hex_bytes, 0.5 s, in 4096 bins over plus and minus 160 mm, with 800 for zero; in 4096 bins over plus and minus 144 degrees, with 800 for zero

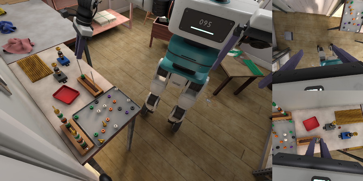R -266 466 574, -32 93 -20, -52 0 85, 20. L 338 274 294, 0 100 0, -87 0 49, 128. Base. Camera 667, 6 79 61, 100 -8 0

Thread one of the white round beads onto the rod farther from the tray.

84A8008F2800800800E08800800800800800800000800800800
